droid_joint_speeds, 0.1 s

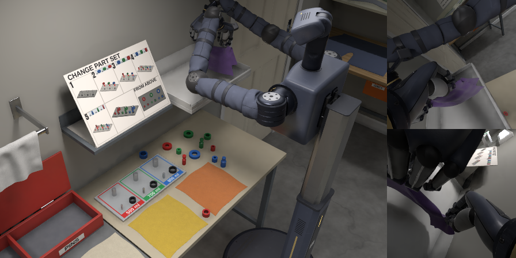R joints 89 15 -51 50 87 -95 -64, 664 -98 541, 19 -8 -98, -8 99 -10, 0, tips 15 32 124, 21 45 124, 4 44 124, -12 47 121, -28 49 109. L joints 84 5 -51 80 84 -85 -16, 521 -112 571, 6 -9 -99, -8 99 -9, 0, tips 15 -49 122, 23 -55 126, 4 -43 123, -12 -47 122, -28 -49 109. Torso joints 901. Base. Camera -466 1330 1431, 49 -62 -62, -76 -65 4

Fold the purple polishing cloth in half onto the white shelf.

[0.05, 0.12, 0.00, -0.25, -0.06, -0.11, -0.33, 1.00, 0.000, 0.000, 0.000, 0.000, 0.000, 0.000, 0.000, 0.000, 0.000, 0.000, 0.000, 0.000, 0.000, 0.000, 0.000, -0.03, -0.30, 0.01, -0.37, -0.05, 0.25, -0.28, 1.00, 0.000, 0.000, 0.000, 0.000, 0.000, 0.000, 0.000, 0.000, 0.000, 0.000, 0.000, 0.000, 0.000, 0.000, 0.000, 0.000, 0.000, 0.000, 0.00]
